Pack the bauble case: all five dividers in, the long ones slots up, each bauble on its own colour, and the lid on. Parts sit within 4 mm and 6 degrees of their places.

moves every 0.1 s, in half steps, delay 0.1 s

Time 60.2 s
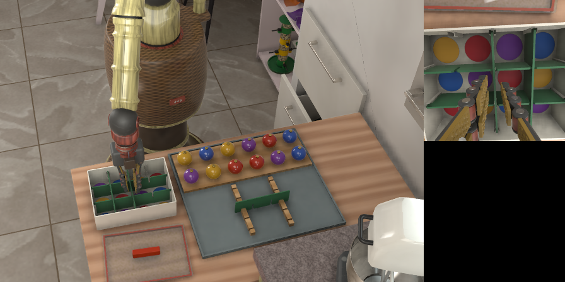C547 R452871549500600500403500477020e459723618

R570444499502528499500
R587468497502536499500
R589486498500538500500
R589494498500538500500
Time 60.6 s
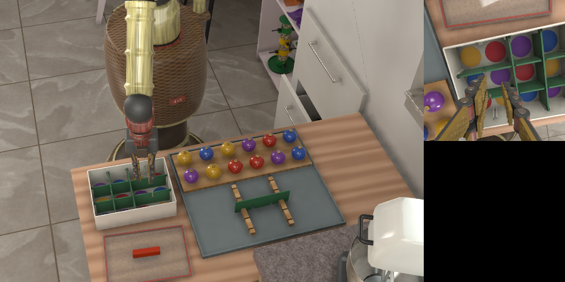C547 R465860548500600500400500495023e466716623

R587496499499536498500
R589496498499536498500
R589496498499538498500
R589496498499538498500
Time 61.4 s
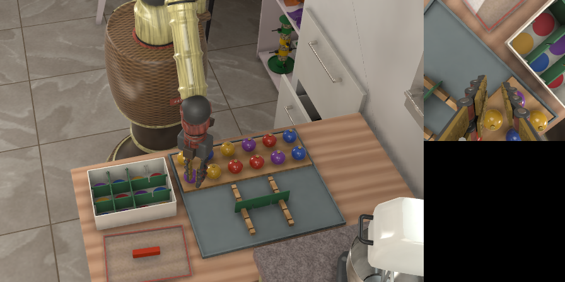C547 R503859546500600500412500548023e485719622

R589498498499538498500
R587498497499538498500
R585496498501538497500
R587494497499536498500
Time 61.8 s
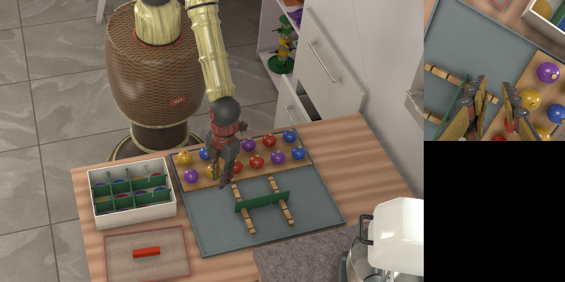C547 R524859545499600500431499572023e497723621

R587498499499536498500
R587498499499538498500
R585498498499538498500
R578500496499534498500
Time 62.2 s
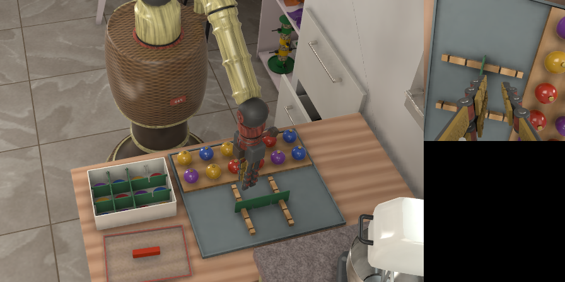C547 R541859545499600500450499587023e504727620

R568506498499530498500
R546508497499520498500
R526510501499512498500
R509506501
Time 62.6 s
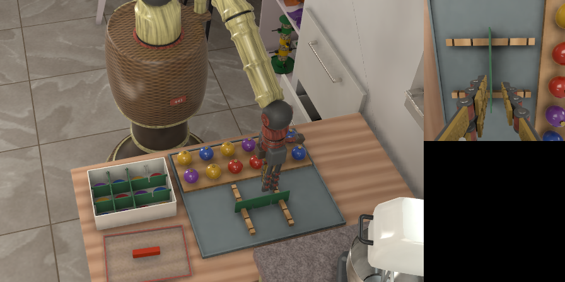C547 R555861544499600500470500595023e512732619

hold
hold
hold
hold
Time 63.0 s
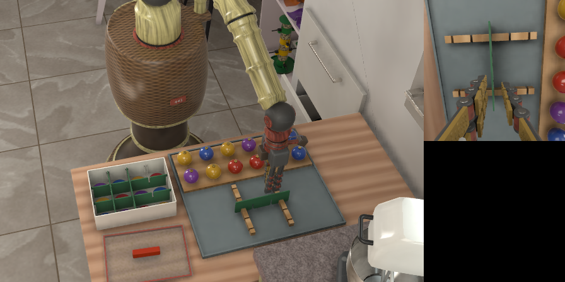C547 R557862544500600500472500596023e512733619

hold
R496496501
R496496500
R496496500
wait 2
R494504500
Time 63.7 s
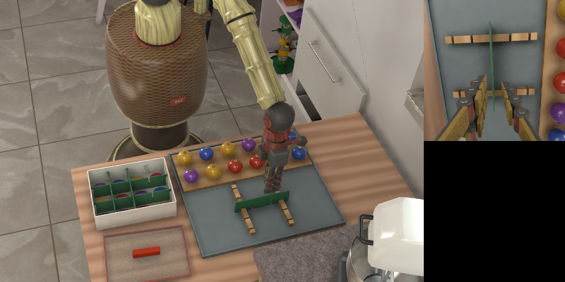C547 R556862543500600500472500596023e512733619

R489512498
R483528494
R481538490
R483542494
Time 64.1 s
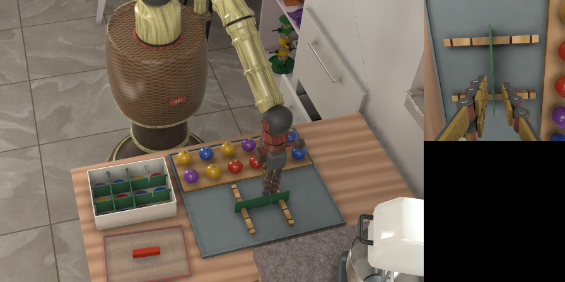C547 R555865543500600500472500596023e512735618

R488536496
R493526498500500500500
R496518501
R499508503
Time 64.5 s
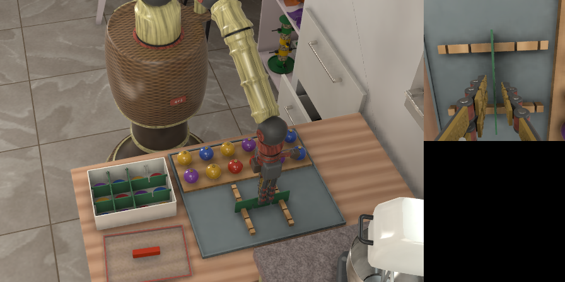C547 R553874541500600500472500596023e512740615

R498500501
hold
R496496501499500498477
hold
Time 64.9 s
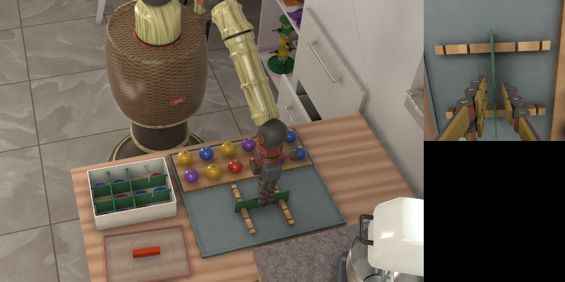C547 R553875541500600500472500596023e512741614

R498496501500500500500
hold
hold
hold
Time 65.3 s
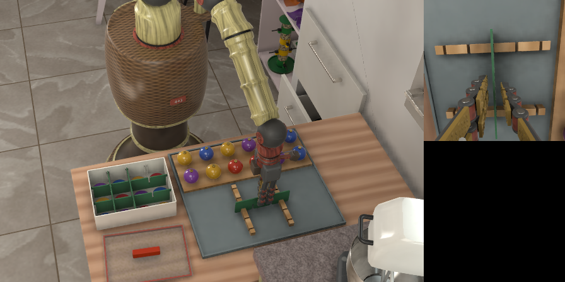C547 R553875541500600500472500596014e512741614

hold
hold
hold
hold
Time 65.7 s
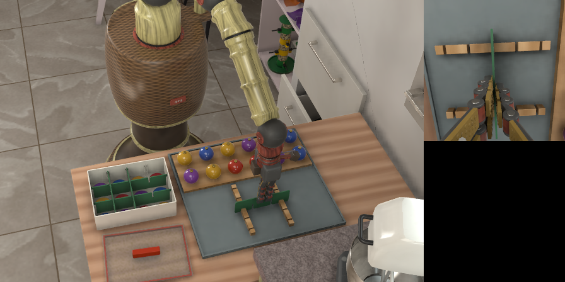C547 R553875541500600500472500596002e512741614

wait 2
R496484501
R496468501
R496438501
R491418504500496500500
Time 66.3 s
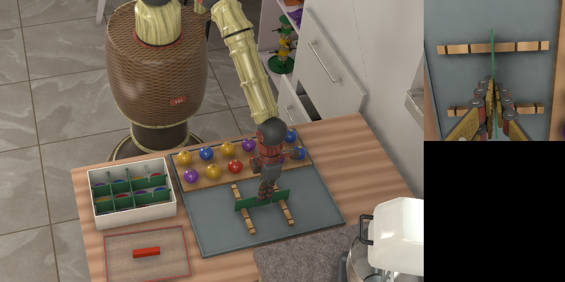C547 R553872541500600500472500596002e511737616

R472408504500486500500
R447416507501476502500
R431440509501468502500
R424466510501464502500
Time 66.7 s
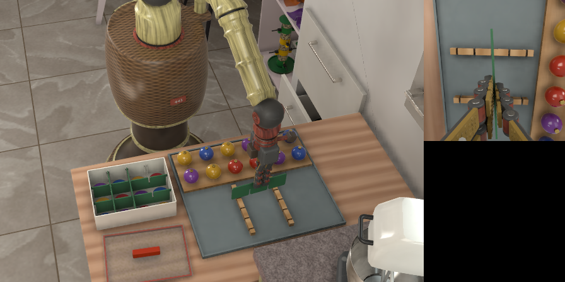C547 R547856542500600500463500593002e506728620

R423488510501462502500
R423494510501460502500
R423498512499460503500
R423496510499462503500
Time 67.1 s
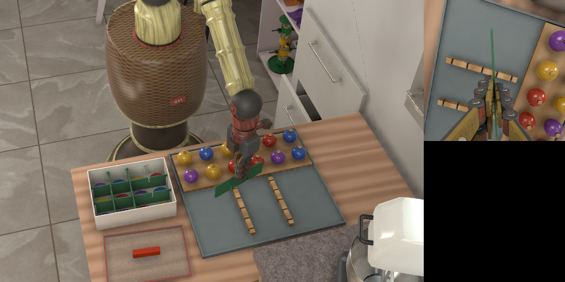C547 R532852544499600500439500579002e498721623

R423496510499462503500
R423496510499462503500
R423496510498462501500
R423496510498462501500
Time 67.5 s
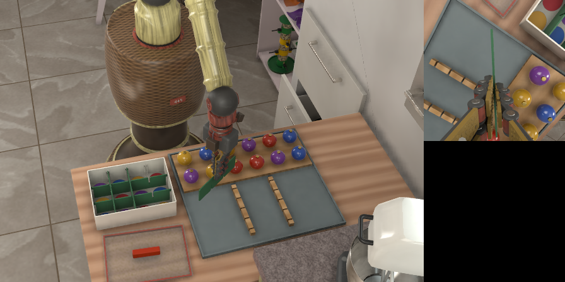C547 R514852546499600498417500556002e488715626

R423498512498462501500
R425498511499462503500
R425496511499462503500
R425496511499462503500
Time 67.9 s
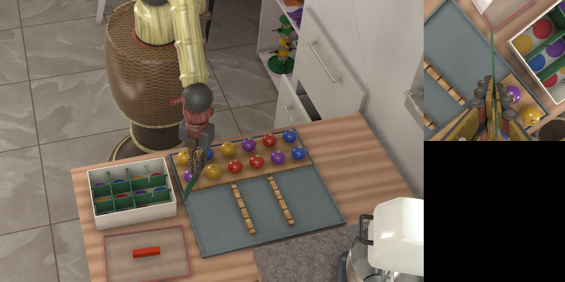C547 R500852548500600497406501534002e482713628

R425496511498462501500
R423498512498462501500
R424498510498462501500
R427502511499462503500
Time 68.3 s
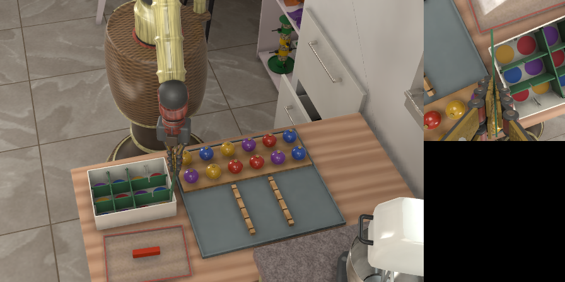C547 R484852550500600495400501507002e474711630

R431508511499464503500
R440516510498468501500
R458520507500478500500
R479520506500490500500
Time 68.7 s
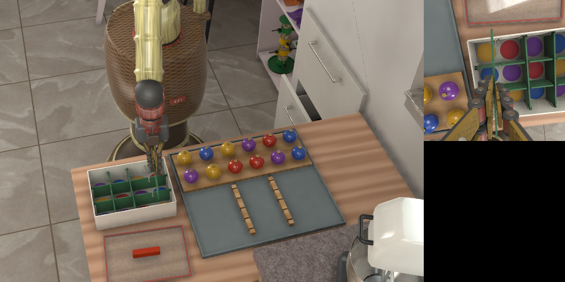C547 R468855552502600495402501479002e466711629

R493512505499496503500
hold
hold
hold
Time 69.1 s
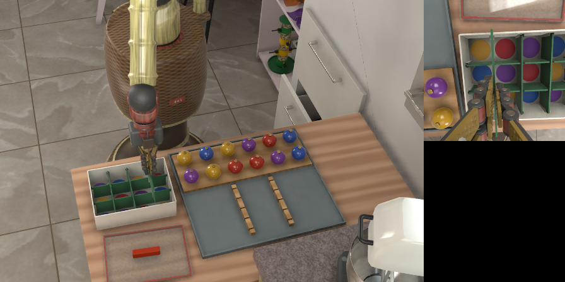C547 R466858553501600495403500476002e466712629

hold
R503496501
hold
hold
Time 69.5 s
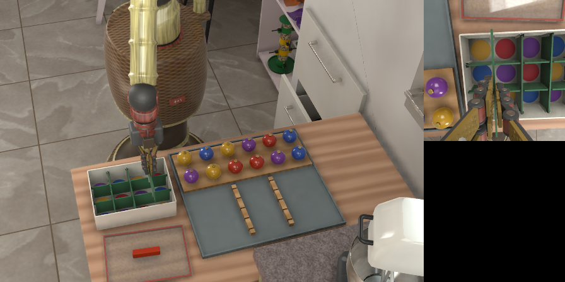C547 R466858553501600495403500476002e466712629

hold
R501506504
R500514504
R500514506
R498506507502500499500
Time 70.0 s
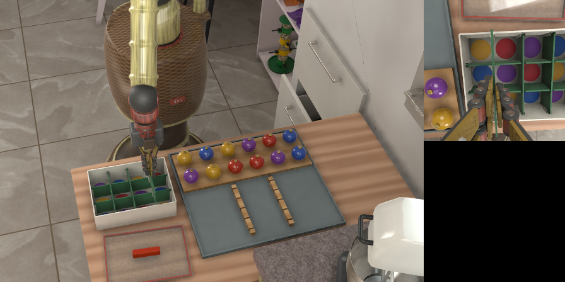C547 R466860553501600495403500476002e466713628

R500504506
R501504504504500500500
R503508501507500502500
R502510499508500503500
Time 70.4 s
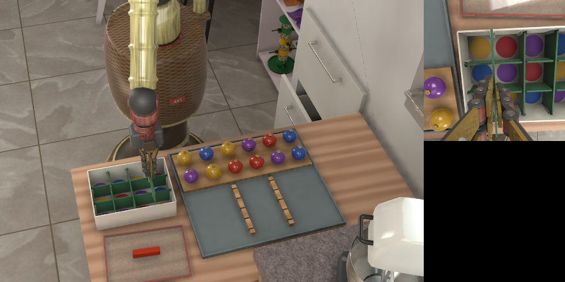C547 R466861553501600497403501476002e466715625

R502514499505500502500
R500516500
R501522502
R501530502
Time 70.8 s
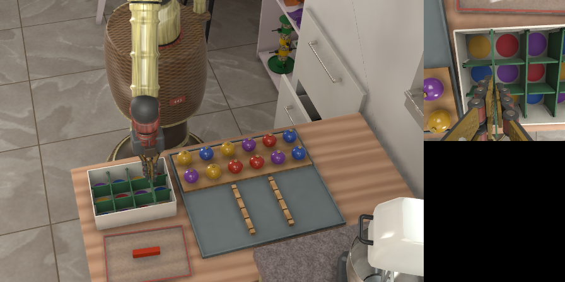C547 R466865553500600501403500476002e466718623

R501538502
R501538502
R501530504
R501516504500500500514
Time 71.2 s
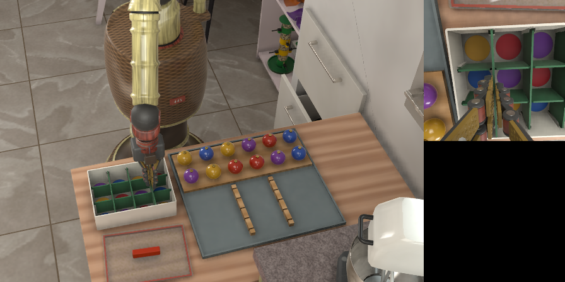C547 R466874553500600501403500476002e466723618

R501504502
hold
Re499498487
hold
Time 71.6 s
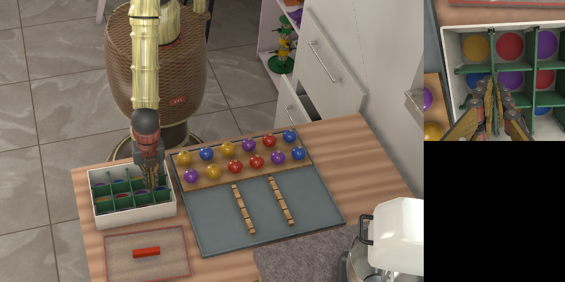C547 R466876553500600501403500476012e466724617

hold
hold
hold
hold
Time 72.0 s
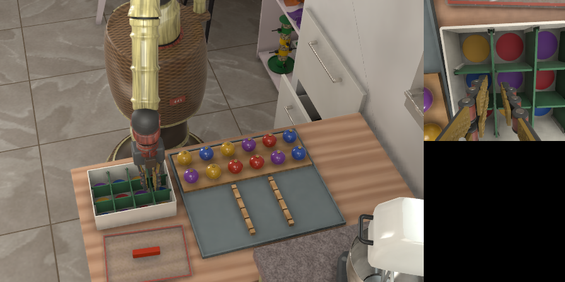C547 R466876553500600501403500476020e466724617

hold
hold
R501494502
R501484502
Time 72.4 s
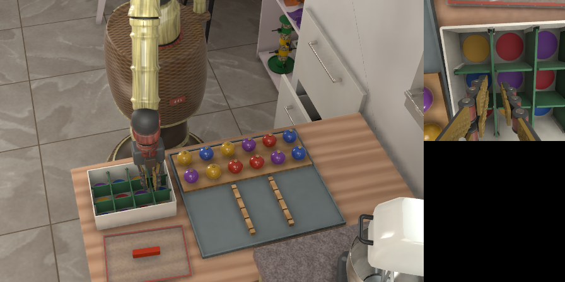C547 R466876553500600501403500476020e466724617

R501472504
R511448506
R524432512
R552434519
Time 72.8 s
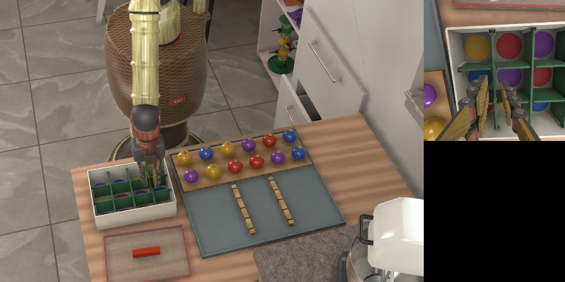C547 R468868553500600501403500476020e467717622

R578452530500500500500
R595474535
R597492536
R590508534
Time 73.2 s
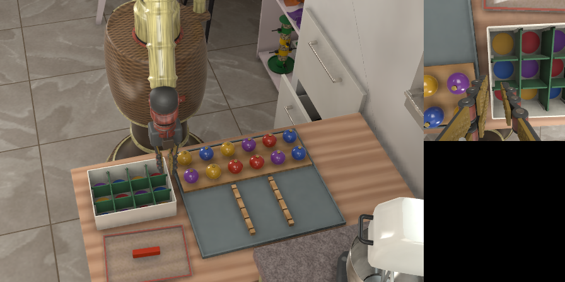C547 R482860558500600500403500476020e474713628

R575516529
R548520520
R523520510
R506512504
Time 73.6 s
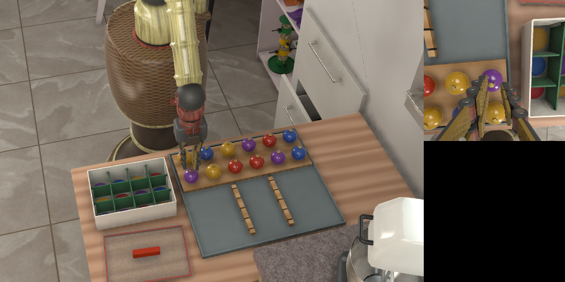C547 R497863564499600501403499476020e482713629

hold
hold
hold
hold
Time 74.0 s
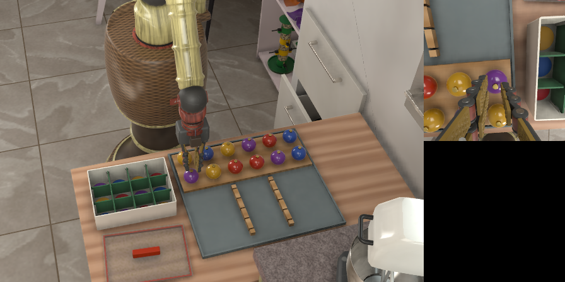C547 R498865564500600501403500476020e483714628

R498504501
R499510503
R499518503
R499520503
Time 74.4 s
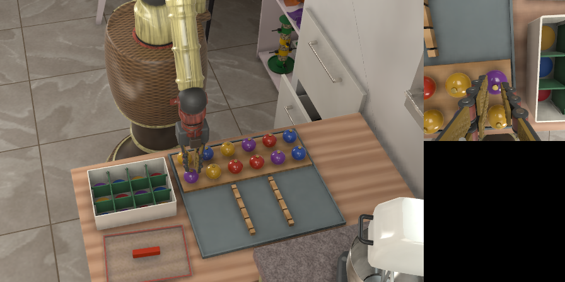C547 R498867564500600501403500476020e483715628

R497518503
R497512503
R499506503
R499500503
